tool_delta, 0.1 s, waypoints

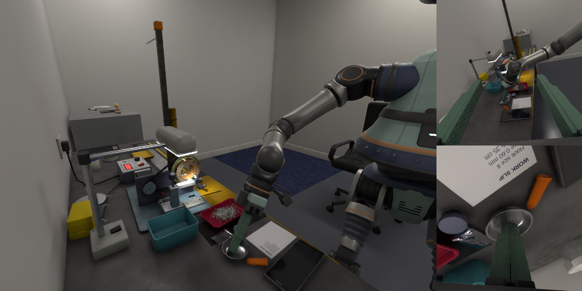R 33 376 389, -41 85 -32, 7 -32 -94, 0. L 426 45 196, -74 7 67, 67 18 72, 80. Camera 394, 0 30 96, 100 1 0

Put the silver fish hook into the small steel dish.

R500500500500499500507
